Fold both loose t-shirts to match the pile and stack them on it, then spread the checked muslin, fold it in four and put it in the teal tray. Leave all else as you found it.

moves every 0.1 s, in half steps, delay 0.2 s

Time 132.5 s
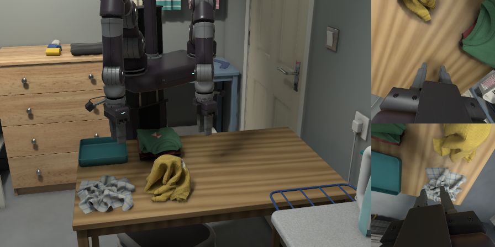C522 R441652587500600500560500420034e443529611 L516662626502600495449505586033e517546667

R471502488499488502500 L429510456497500500500
R473504488500488500500 L430512459497500500500
R473504488500488500500 L431514458496500499500
R475504489499488502500 L433514459496500499500
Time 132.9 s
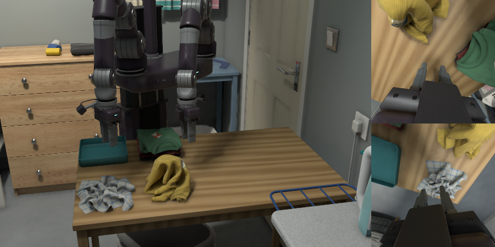C522 R435653584500600500567500426034e438530610 L500665617503600494449507586033e507552663

R475506492499488502500 L436514462496500499500
R478506492500488500500 L441516464
R480506493500488500500 L447518466497500500500
R481506495500488500500 L456518471496500499500
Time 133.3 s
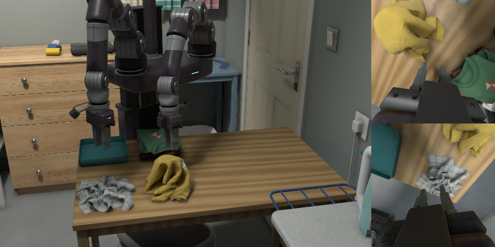C522 R429655581500600500574500433034e434533609 L485669608505600492449510585033e498561660

R484506497500490500500 L464520478
R487506500500492500500 L474522484498500499500
R490506499497494500500 L482524490498500499500
R492504501 L485526493
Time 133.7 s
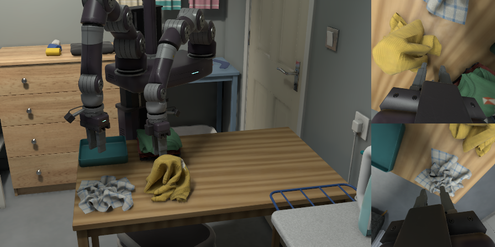C522 R425657580500600501580500439034e431535607 L476674602506599491449511585033e492571658

R492504501500500500500 L490530494
R493504502 L493530496
R496504502 L494528498
R496502502 L497524500
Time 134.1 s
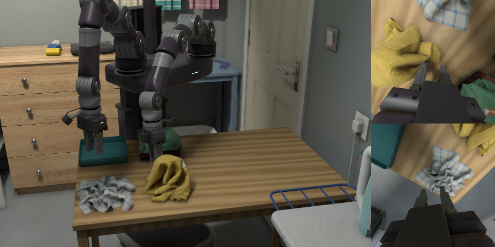C522 R423658579500600500581500441034e430536607 L473680599507599490449512585033e489580657

R497502503 L497520503
L499514502
R499500502 L499510502
R499498502 L500504503
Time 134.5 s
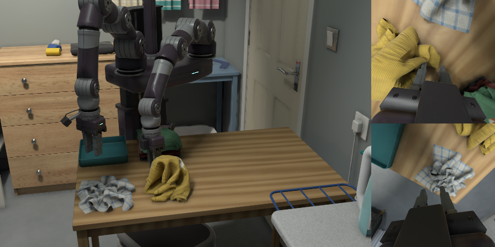C522 R422659579500600500581500441034e429537606 L472686599507599490449512585033e489586657

hold
hold
hold
hold
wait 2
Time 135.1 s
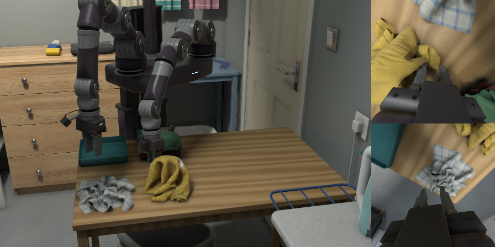C522 R422659579500600500581500441034e429538606 L472687599506599490449512585033e489588656

hold
L502502504
L500508503
L500512503
L500514503
L500514503
L499510504
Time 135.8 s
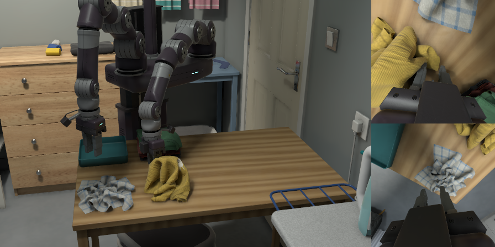C522 R422659579500600500581500441034e429538606 L472689599506599490449512585033e489590657

L499504502
hold
L500498503
hold
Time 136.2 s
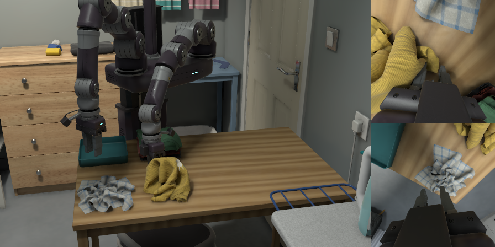C522 R422659579500600500581500441034e429538606 L472692599506599490449512585033e489593657

hold
L500500503
L500502503
L500504503
L502504501
